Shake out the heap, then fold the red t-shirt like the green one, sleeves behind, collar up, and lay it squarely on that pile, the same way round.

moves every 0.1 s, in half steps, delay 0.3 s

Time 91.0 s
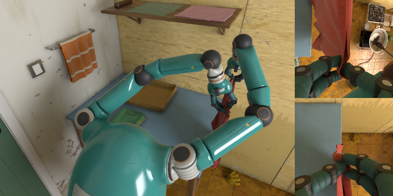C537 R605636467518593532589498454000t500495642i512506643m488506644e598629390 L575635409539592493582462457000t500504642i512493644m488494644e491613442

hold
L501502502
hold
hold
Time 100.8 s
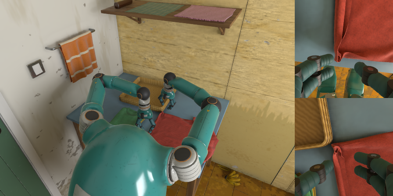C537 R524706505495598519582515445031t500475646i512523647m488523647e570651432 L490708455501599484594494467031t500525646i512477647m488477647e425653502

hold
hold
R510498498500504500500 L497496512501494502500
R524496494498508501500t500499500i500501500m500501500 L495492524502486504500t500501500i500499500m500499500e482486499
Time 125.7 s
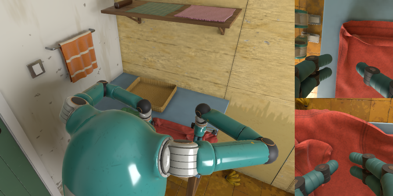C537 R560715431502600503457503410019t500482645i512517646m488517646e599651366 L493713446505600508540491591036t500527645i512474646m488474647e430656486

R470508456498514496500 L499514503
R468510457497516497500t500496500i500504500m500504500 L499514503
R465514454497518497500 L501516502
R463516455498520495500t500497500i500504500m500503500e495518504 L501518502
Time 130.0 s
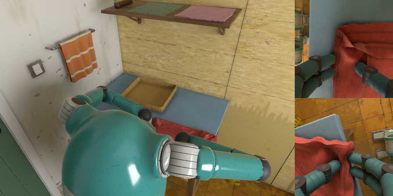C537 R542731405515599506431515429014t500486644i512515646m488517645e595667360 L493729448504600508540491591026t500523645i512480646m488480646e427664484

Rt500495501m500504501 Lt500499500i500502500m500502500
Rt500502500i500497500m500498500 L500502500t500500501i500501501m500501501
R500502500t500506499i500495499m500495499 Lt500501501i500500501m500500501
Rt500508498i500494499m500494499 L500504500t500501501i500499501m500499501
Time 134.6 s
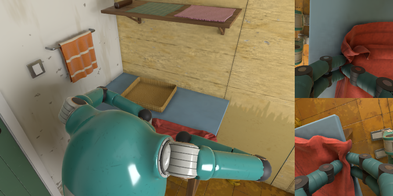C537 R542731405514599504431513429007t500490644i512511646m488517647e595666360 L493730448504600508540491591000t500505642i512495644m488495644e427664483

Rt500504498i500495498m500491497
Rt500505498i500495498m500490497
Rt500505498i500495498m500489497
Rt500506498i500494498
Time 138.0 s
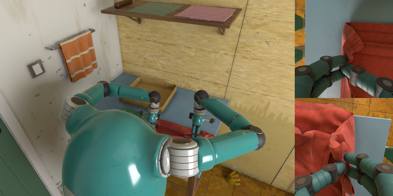C537 R558707440493598481464480409000t500495643i512508646m488509646e593650384 L498719461489598481539522589000t500505642i512495644m488495644e431657486

R520524539497488508500 L506510515492500506500
R518528536497488508500 L506514515492500506500
R515532530495488509500 L505514511492500506500
R512536523495488509500 L501516508493500505500
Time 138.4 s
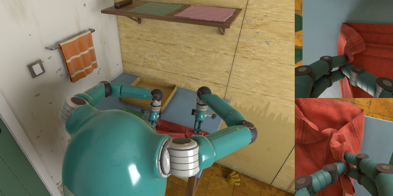C537 R563711449490596476473474407000t500495643i512508646m488509646e588651392 L499720464486596475539529588000t500505642i512495644m488495644e434657485

R508540518496488511500 L501518508493500505500
R506538515496490511500 L502518505491500504500
R506532508496492506500 L502514504493500503500
R502522505499494503500 L501510502
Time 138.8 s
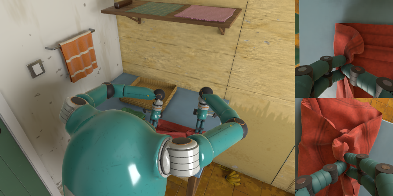C537 R566718455485594471484469406000t500495643i512508646m488509646e583654399 L500723466482593469537536586000t500505642i512495644m488496644e437659484

R501510502
hold
R500500500500500500500
hold
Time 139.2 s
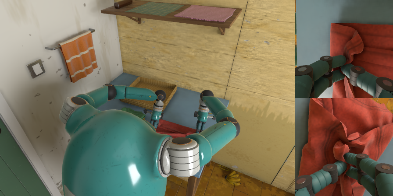C537 R566724457482593468491466406000t500495643i512508646m488509646e579656402 L500726467480592465536540584000t500505642i512495644m488496644e438660483

hold
L500500500498500501500
hold
hold
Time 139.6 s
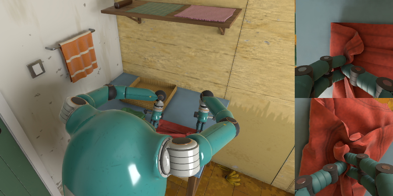C537 R566724457482593468491466406000t500495643i512508646m488509646e579656402 L500726467480592465536540584000t500505642i512495644m488496644e438660483

R498500495500502500500
R495500489
R494502485498504501500
R491500484497506499500
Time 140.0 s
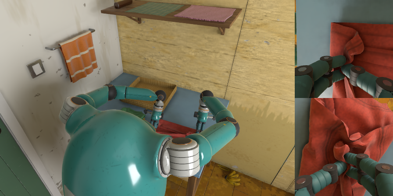C537 R566724456482593468491466406000t500495643i512508646m488509646e580656401 L500726467480591464536541584000t500505642i512495644m488496644e438661483

R491500484
R493500488498504501500
R497502493
hold
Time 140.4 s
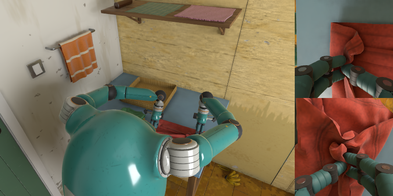C537 R564724453482593468488465407000t500495643i512508646m488509646e582657398 L500726467480591464536541584000t500505642i512495644m488496644e438661483

hold
hold
hold
hold
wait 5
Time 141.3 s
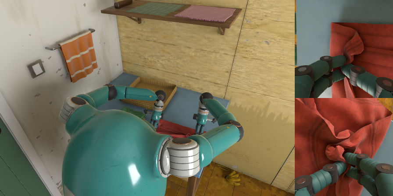C537 R564724452481592467486464408000t500495643i512508646m488509646e582657398 L500726467480591464536541584000t500505642i512495644m488495644e438661483

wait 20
Rm500490496 Lt500476484m500518490
Rt500505498i500493497m500493497 Lt500484491i500512494m500511495
Rt500497501i500500499m500499499 Lt500499500i500499500m500499500
Rt500492503i500504501m500502501 L500498500t500508503i500493503m500492503
Rt500492503m500503501 Lt500510503i500492503m500491503
Rt500493502i500504501 Lt500510503i500493502m500492502
R500498500t500495501i500504500m500503500 Lt500507501i500494501m500494501
Rt500498500 Lt500503500i500497500m500497500
Lm500499500
hold
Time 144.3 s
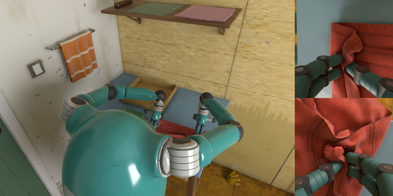C537 R564724452481592467487464408008t500487646i512511647m488512647e582657398 L500725467480591464536541584010t500514646i512487647m488487647e438660483

Rt500498500i500502500m500502500 Lt500502500i500498500m500498500
Rm500502500
L500498500
hold
Rt500498500i500502500m500503500 Lt500502500i500497500m500497500
Lt500502500
Rm500502500 Lm500498500
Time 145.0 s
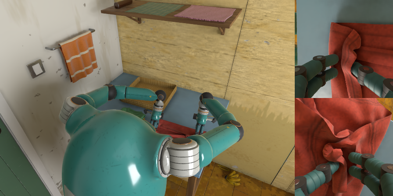C537 R564724452481592467487464408015t500484646i512515647m488515647e582657398 L500725467480591464536541584018t500518645i512484647m488483647e438660483

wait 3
R501500502505502496500 L501498502502500499500
R503500507509504492500t500501500i500499500m500499500 L502498505505500498500
R507502512515506489500 L504494509507500497500
R509504516518508486500 L505492511509500496500t500501500i500499500m500499500
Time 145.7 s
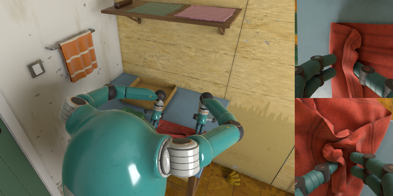C537 R564724452482593469486466407018t500482646i512517647m488517647e583657397 L500725467480592465536540584022t500520645i512481647m488481647e438660483

R510504518518510486500 L507488512510500493500
R511502519517510488500 L507484512510500493500
R511500521514508492500 L506478515510502493500t500501500m500499500
R511498521512506493500 L506472515510506493500t500501500i500499500m500499500
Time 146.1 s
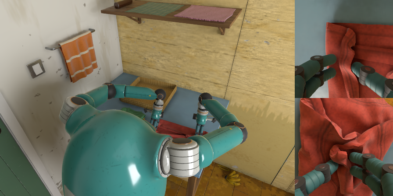C537 R566725456490598481477479405017t500483646i512516647m488516647e585656394 L501723469483594471538533587023t500521645i512480647m488480647e437658484

R511498521510506493500 L506466513508510492500t500501500
R511496519508506494500 L505464511508512492500t500501500m500499500
R510496518507504495500 L503466507506512493500
R506496515505502498500 L502470504504512494500
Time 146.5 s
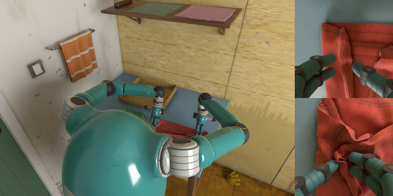C537 R569725461495599491471489405016t500483646i512516647m488516647e586656393 L503717472487597479543525587025t500522645i512480647m488480647e436654486

R505494511505500498500 L498472501505510496500
R502488510504498498500 L496474500505510496500t500501500i500499500m500499500
R502484510504496498500 L497476499505510496500
R502480510504496498500t500499500i500501500m500501500 L498476501505508496500
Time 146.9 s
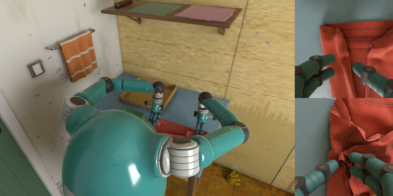C537 R570724464497600495469495405016t500483646i512516647m488516647e586655394 L503711474490598484551519584026t500522645i512479647m488479647e434650487

R501476508503496497500 L496476502503508497500
R501472508501496497500t500498500i500502500 L496476502503510497500
R500468509502494499500i500501500m500501500 L496478500503510497500
R498464510502492499500t500498500i500502500m500502500 L496480500503508497500
